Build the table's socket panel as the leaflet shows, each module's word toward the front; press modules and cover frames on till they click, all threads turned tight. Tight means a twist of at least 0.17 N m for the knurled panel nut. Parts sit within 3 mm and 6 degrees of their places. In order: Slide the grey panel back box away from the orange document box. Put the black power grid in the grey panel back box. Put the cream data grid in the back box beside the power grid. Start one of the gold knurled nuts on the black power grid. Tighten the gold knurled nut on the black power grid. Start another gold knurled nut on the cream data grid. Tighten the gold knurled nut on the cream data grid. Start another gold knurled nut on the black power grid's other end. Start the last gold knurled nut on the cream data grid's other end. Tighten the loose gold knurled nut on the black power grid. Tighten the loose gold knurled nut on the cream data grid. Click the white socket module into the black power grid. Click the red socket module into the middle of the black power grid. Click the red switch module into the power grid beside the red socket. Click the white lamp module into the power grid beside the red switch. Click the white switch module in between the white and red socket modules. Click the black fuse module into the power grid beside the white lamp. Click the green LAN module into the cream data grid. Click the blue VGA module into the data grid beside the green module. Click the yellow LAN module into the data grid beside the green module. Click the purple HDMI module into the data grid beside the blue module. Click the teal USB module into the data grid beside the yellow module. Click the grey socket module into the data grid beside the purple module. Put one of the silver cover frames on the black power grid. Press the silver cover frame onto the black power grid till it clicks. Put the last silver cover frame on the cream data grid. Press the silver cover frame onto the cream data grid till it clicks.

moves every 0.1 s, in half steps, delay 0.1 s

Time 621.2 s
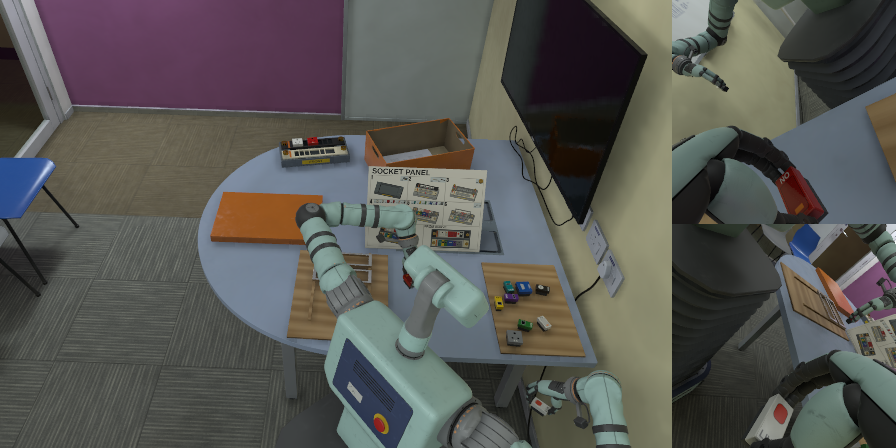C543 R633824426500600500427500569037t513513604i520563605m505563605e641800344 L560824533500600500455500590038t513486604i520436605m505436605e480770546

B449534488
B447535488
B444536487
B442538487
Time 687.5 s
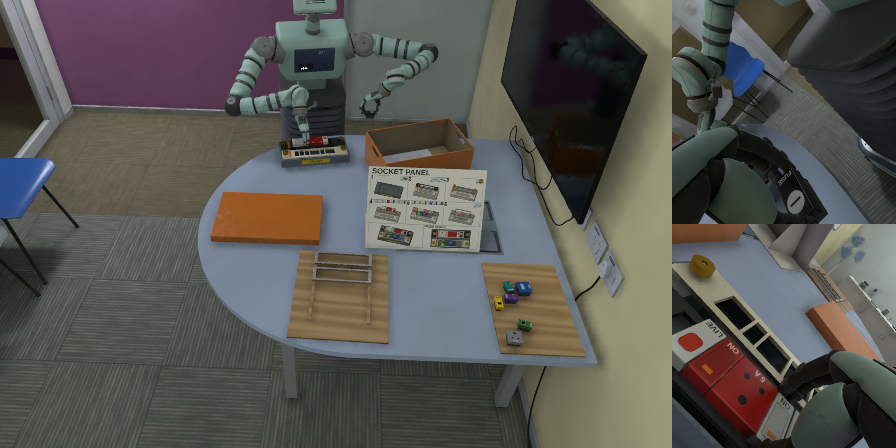C543 R470842751501600499517499401037t512513604i519563605m507563604e392812773 L543824783500600500600500498038t513486604i520435605m505435605e610778837

R500490502
hold
hold
hold
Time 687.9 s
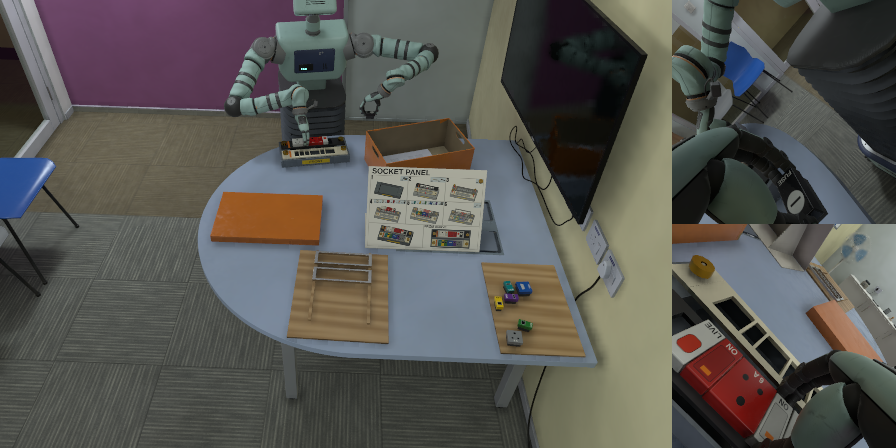C543 R470842751501600500517500401037t512513604i519563605m507563605e392812773 L543824782500600500600500498038t513486604i520435605m505435605e610778837

R500494502t504536488i499482495m498483494 L483500494500494500500
R500496502t501513498i500494499m499494499 L466502482500488500500
Rt500499500i500501500m501500500 L449504471500480500500
R498494502t500499500m501501500 L434506461498472502500
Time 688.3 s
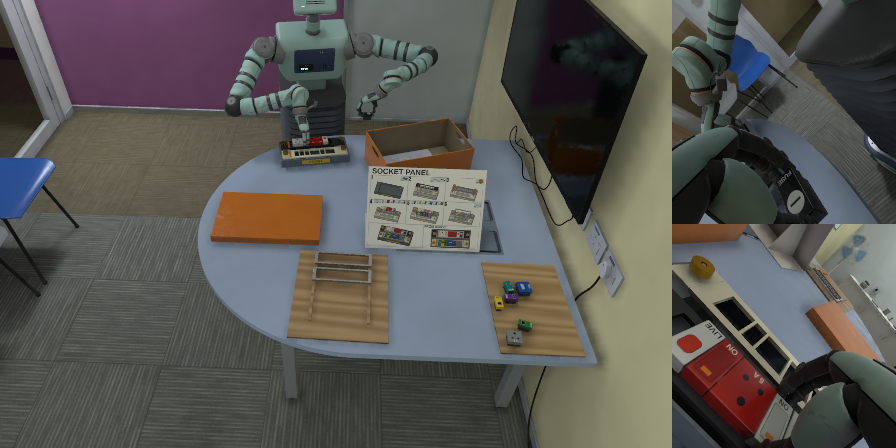C543 R471842751501600500517499401039t512512604i519563605m506563605e392812773 L538824779500600500600500505038t513486604i520435605m505435605e609780834

R498476502t500499500i499502500m501501500 L424508456498458502500
R498456504500498500500t500499500i499502500m500502500 L420508456500444502500
R491446507504492504500t500495499i500505500m500505499 L426506460500436502500
R483448508507484509500t501493500i501509500m499509500 L435506465498432504500
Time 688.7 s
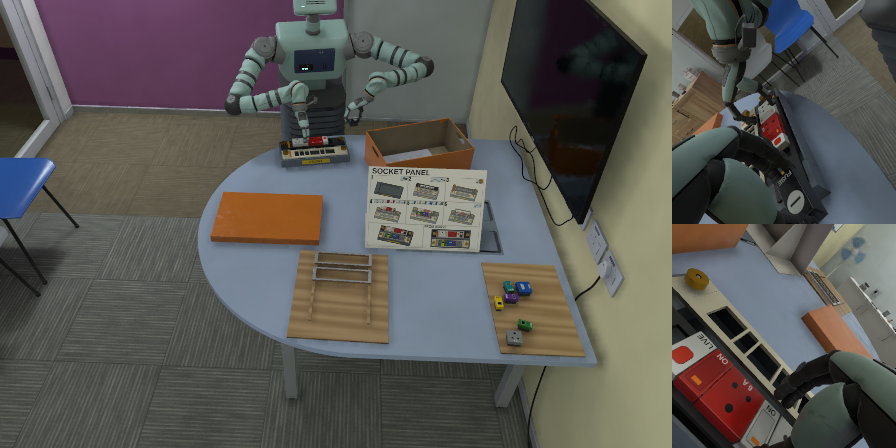C543 R470836751500600500518500402043t512510604i518566605m507566605e393809771 L522827770499600501592500539038t513486604i520435605m505435605e604786821

R469462513515470514500t501496500i501506500m499506500 L445504470498430504500
R454478519520458518500t501499500i501502500e457478510 L450502475500430504500e459530448
R445488522526448519500t500501500m499500500e450490521 L456502475500430504500
R441496524530440517500t500501500e449494527 L460502478500430502500
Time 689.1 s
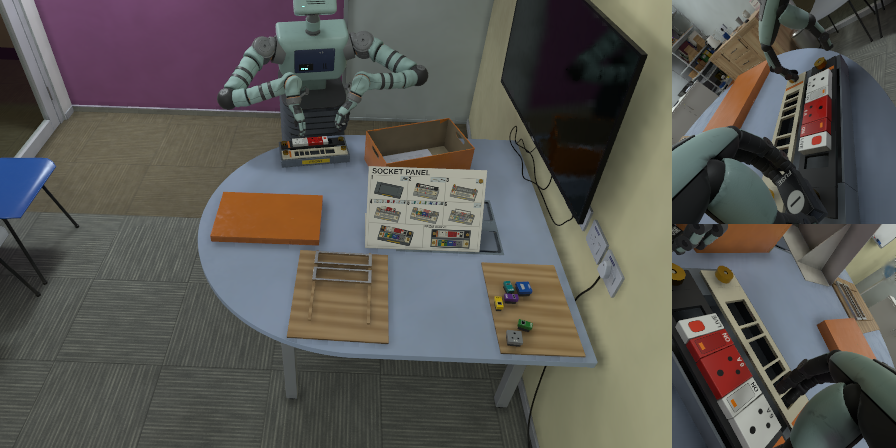C543 R460829755485598512546518413054t513505604i520572605m506573605e384801772 L510829762496600501555501584038t513486604i520435605m505435605e594792806

R441498524529438511500t500501500e450500533 L462502480500428502500
R445498524526440505500e456508536 L464504480500430502500
R456498520518448500500e467510531 L466506482500436502500
R468500515512460497500e477512524 L471510485500444502500t502463486i498521494m500519494
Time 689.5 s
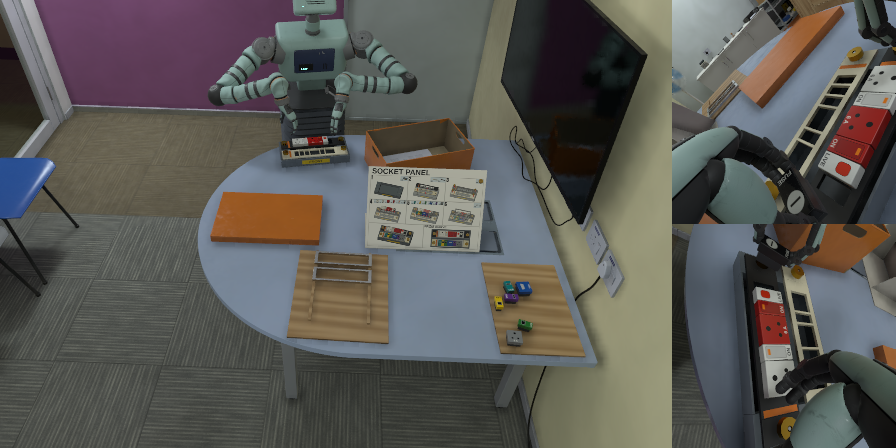C543 R449829760473594520577533446053t513506604i520572605m505572605e374801779 L502830757494600499506501600038t513486604i520435605m505435605e579794793

R477500512508470497500e484512518 L481512490500458500500
R481496510507472495500e488512517 L488512495500474500500
R476494514507464491500e483516524 L494506499500488500500
R470492515508452485500e481520532 L500500502500496500500
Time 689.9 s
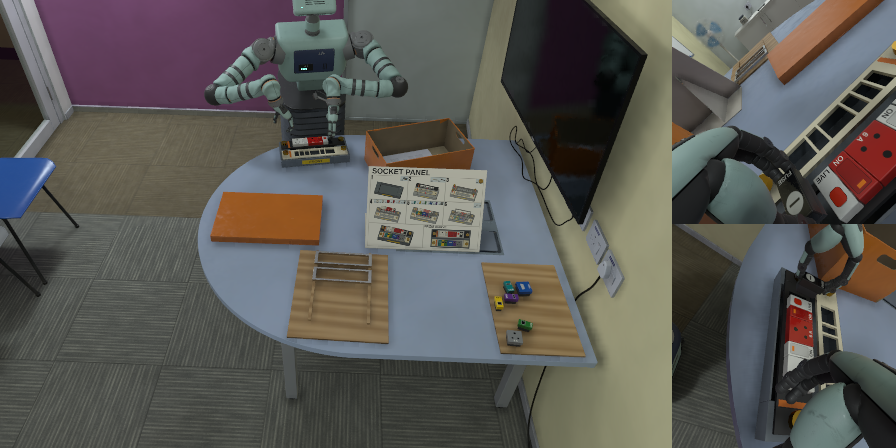C543 R444828762473594519588532465053t513506604i520572605m505572605e371803783 L498833755494600499485501599037t511486604i520436605m506435606e572794788

R468488515502444478500e480526536
R469484513497440472500e484530539
R471482509493442469500e488530535
R475482507489448471500e495528528
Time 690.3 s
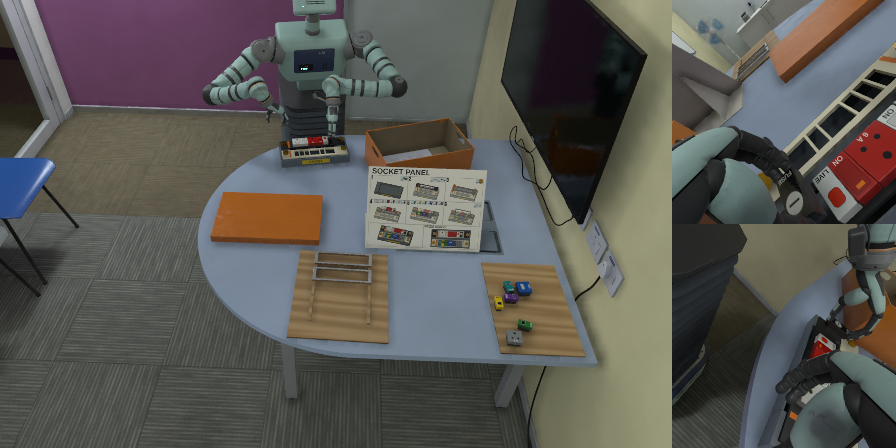C543 R437826764488599508599511511053t513506604i520572605m505572605e365810793 L498833755494600498484501599037t511486604i520436605m506435606e571794788

R483486506490460477500
R489490505492472485500 Lt506463486i497520495
R496492504495484493500
hold
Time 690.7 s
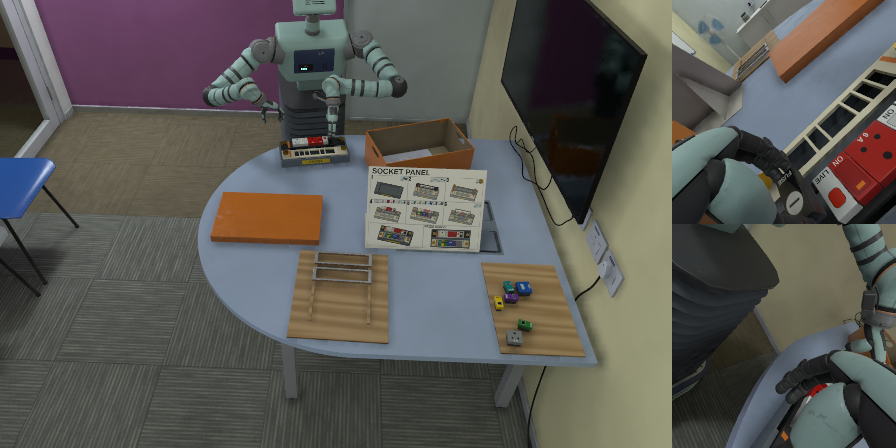C543 R434824764500600500595500532053t513506604i520572605m505572605e364813796 L498833755494600499484501599038t512486604i520436605m506435606e571794788

hold
R502498502
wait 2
R502498502
R504498502
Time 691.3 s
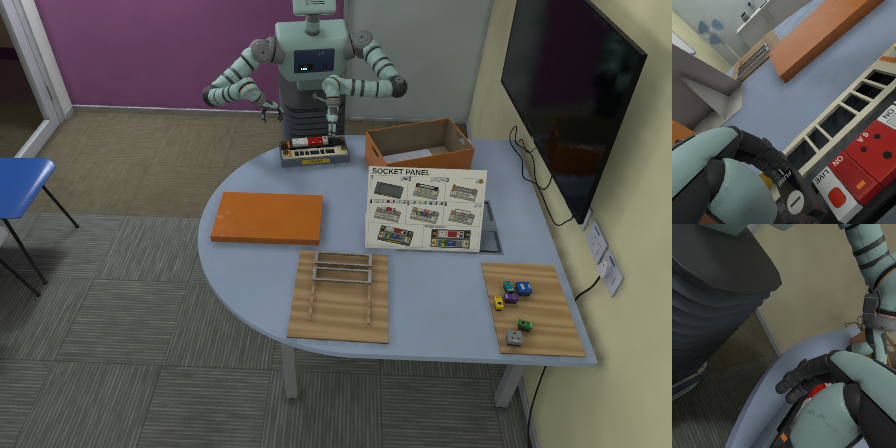C543 R434824764500600500594500533053t513506604i520572605m505572605e364813796 L498833755494600499484501599038t513486604i519436605m505435606e571794788

hold
hold
hold
L504510504
L506522505498502502500
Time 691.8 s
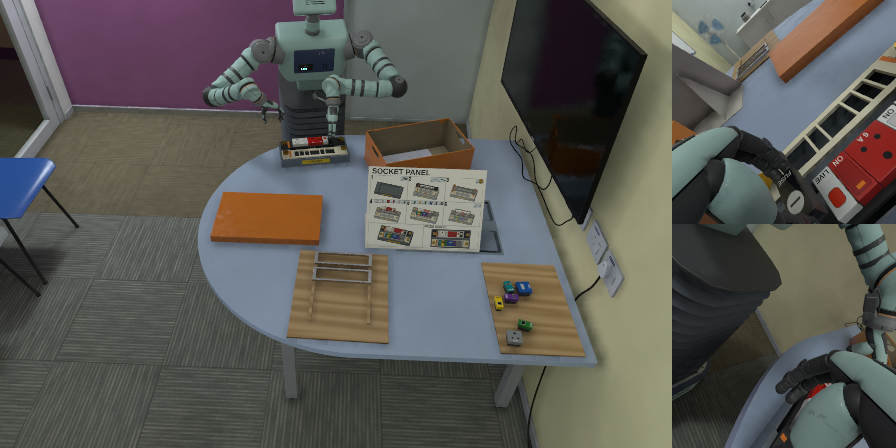C543 R434824764500600500594500533053t513506604i520572605m505572605e365813796 L498833755494600499484501599038t513486604i519436605m505435606e571794788

L506526505
L504522504
L500512502
L500502502
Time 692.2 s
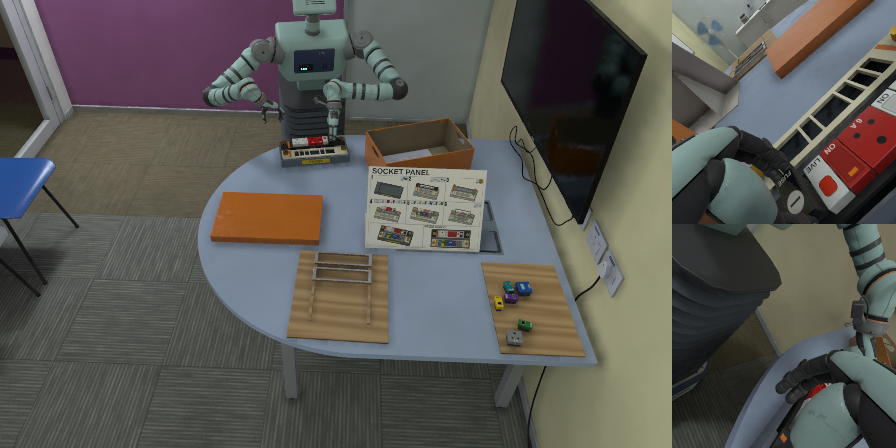C543 R434824764500600500594500533053t513506604i520572605m505572605e365813796 L499839756493600498485501599038t513486604i519435605m505436606e573798790

hold
R502498502 L502500502
L502502502t503459483i499523494m499521493
L498510502501500494500t504457480i499524493m499522492
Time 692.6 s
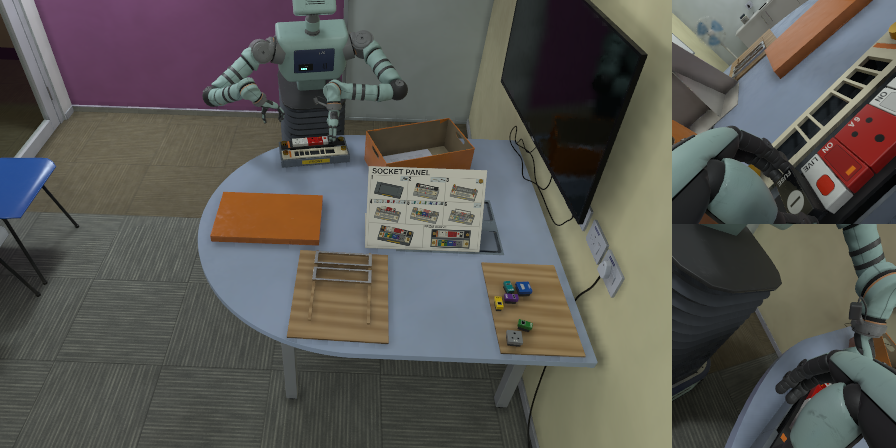C543 R434824765500600500594500533053t513506604i520572605m505572605e365813796 L499839756493600498485501599038t513486604i519436605m505436606e573799790

L496518502501500488500t504456480i498525493m499523492
L498524502503498490500
L500526502
L502520502
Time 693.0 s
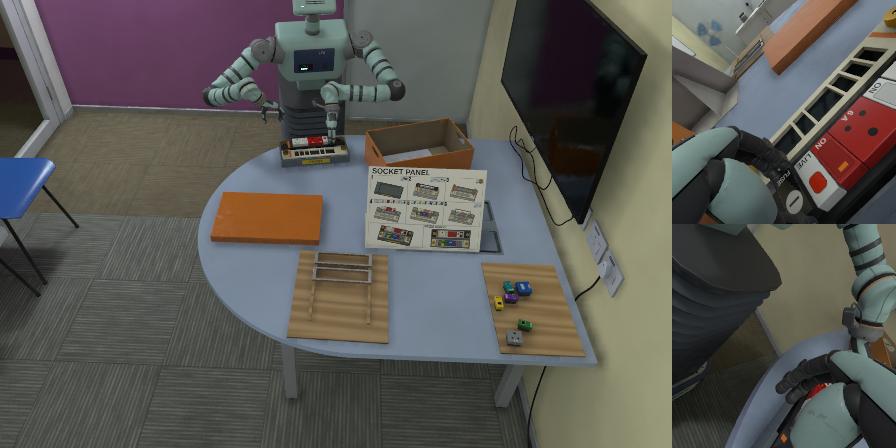C543 R434824765500600500594500533053t513506604i520572605m505572605e365813796 L498842756499600498484501599037t513485604i519435605m504436605e570799789

L504514502i499524493m500524491
L504504502
L504492502
L504490502
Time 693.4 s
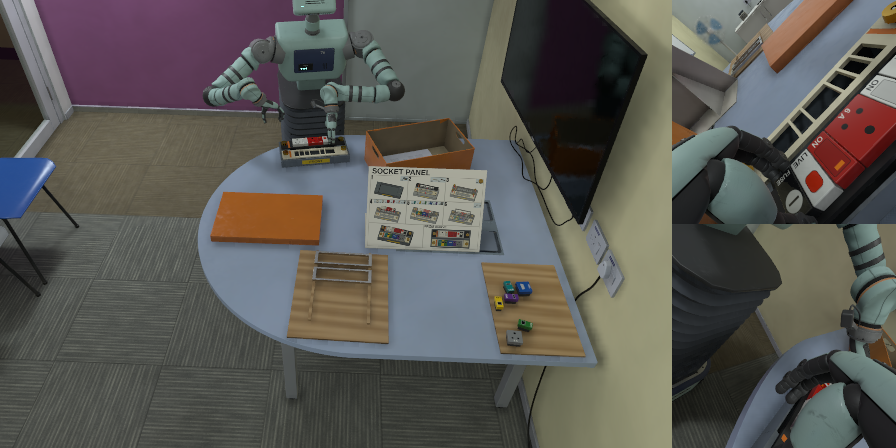C543 R434824765500600500594500533053t513506604i520572605m505572605e365813796 L498842756499600499484501599037t513485604i520435605m504435605e569799789

hold
hold
hold
Rt500499500i500502500m500501500 L502494502t503465488i498519496m500518494
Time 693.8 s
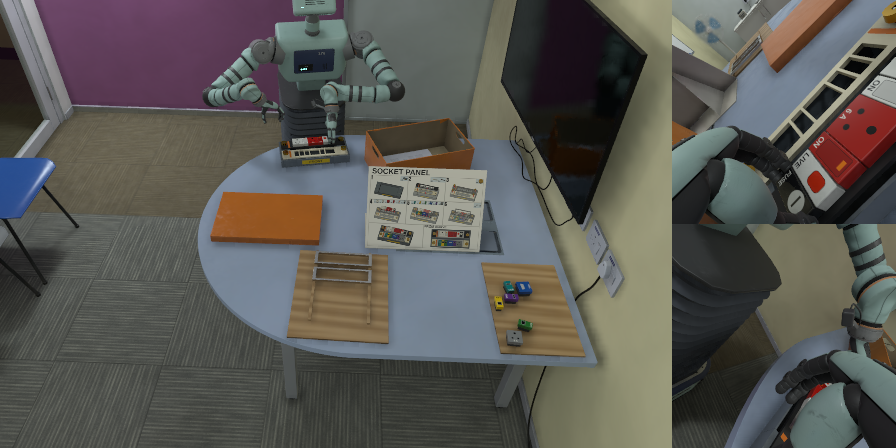C543 R434824764500600500594500533053t513506604i520572605m505572605e365813796 L498842756500600499484501599037t513485604i520435605m505435606e569799789

L502496502t501487498i499506499m500507498
Lt500501500i500499500m500499500
L502494502t500501500i500499500
L502478502t500501500i500498500m500499500
L502458504498502500500t500501500i500498500m500498500
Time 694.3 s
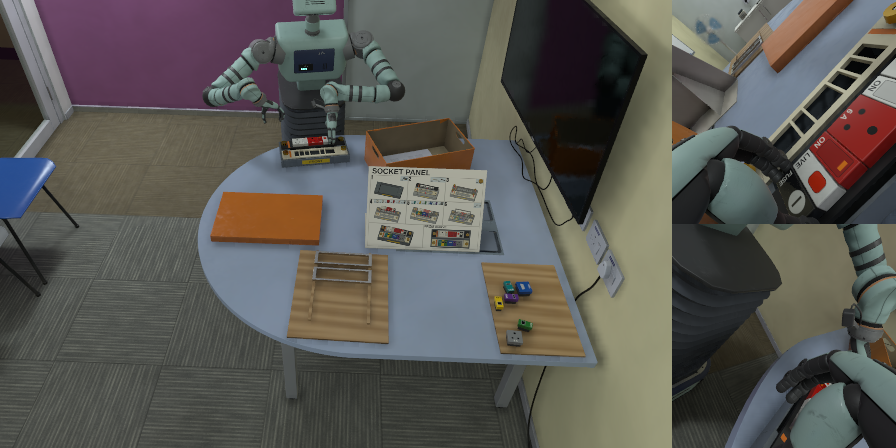C543 R434824765500600500594500533055t513505604i520574605m505573605e365813796 L499841755500600499484501599042t513488605i520433605m505433606e569799789

L505448507500510500500t500505499i500495500m500495500
L511450509500520500500t500509500i500491500m500492500
L519460512500532500500t499506500i500494500m500495500
L525472515500544500500t499502500i500499500m500499499
